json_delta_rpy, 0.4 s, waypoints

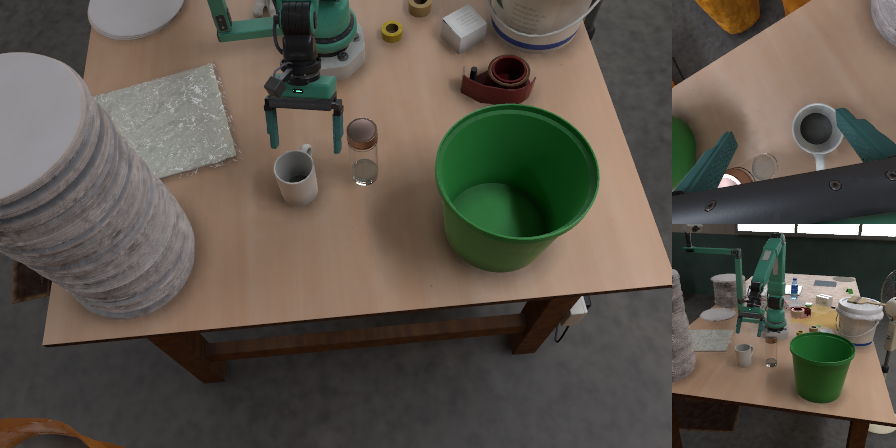R 378 -54 184, 51 -7 -85, -27 -96 -8, 108. Camera 1012 26 1082, -46 -4 -89, 7 99 -8

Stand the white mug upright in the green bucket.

{"arm": {"position": {"x": -20.5, "y": -34.0, "z": -49.4}, "rotation": {"roll": 0.3, "pitch": 2.0, "yaw": -5.4}, "grip": 1.00}}
